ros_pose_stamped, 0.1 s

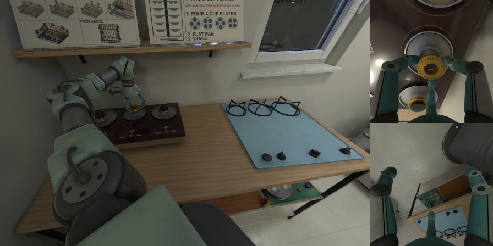R 345 -318 304, 0 0 -100, 0 100 0, 142, tips 0 -82 147, 71 41 147, -71 41 147. L 268 759 120, -1 10 -99, -19 98 10, 55, tips 0 35 146, 31 -17 146, -31 -18 146. Base. Head 50 40. Camera 78 67 558, 49 59 -65, 77 -64 0
right_pose: {position: {x: 0.3453, y: -0.3185, z: 0.3036}, orientation: {x: 0.000, y: -1.000, z: 0.001, w: 0.001}}
right_gripper: {position: 0.1421}
right_thumb: {thumb_x: 0.0000, thumb_y: -0.0818, thumb_z: 0.1467}
right_index: {index_x: 0.0708, index_y: 0.0408, index_z: 0.1467}
right_middle: {middle_x: -0.0707, middle_y: 0.0408, middle_z: 0.1467}
left_pose: {position: {x: 0.2683, y: 0.7587, z: 0.1200}, orientation: {x: 0.095, y: -0.994, z: -0.052, w: 0.002}}
left_gripper: {position: 0.0548}
left_thumb: {thumb_x: 0.0000, thumb_y: 0.0349, thumb_z: 0.1462}
left_index: {index_x: 0.0310, index_y: -0.0173, index_z: 0.1463}
left_middle: {middle_x: -0.0309, middle_y: -0.0183, middle_z: 0.1460}
base: {forward: 0.0000, left: 0.0000, turn_left: 0.000}
head: {pan: 0.881, tilt: 0.700}

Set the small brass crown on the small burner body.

right_pose: {position: {x: 0.3454, y: -0.3187, z: 0.3036}, orientation: {x: 0.000, y: -1.000, z: 0.000, w: 0.001}}
right_index: {index_x: 0.0707, index_y: 0.0408, index_z: 0.1468}
left_pose: {position: {x: 0.2605, y: 0.7618, z: 0.1150}, orientation: {x: 0.095, y: -0.994, z: -0.050, w: 0.004}}
left_gripper: {position: 0.0400}
left_thumb: {thumb_x: 0.0000, thumb_y: 0.0184, thumb_z: 0.1409}
left_index: {index_x: 0.0100, index_y: -0.0062, index_z: 0.1383}
left_middle: {middle_x: -0.0114, middle_y: -0.0061, middle_z: 0.1381}
base: {forward: -0.0001, left: 0.0000, turn_left: 0.000}
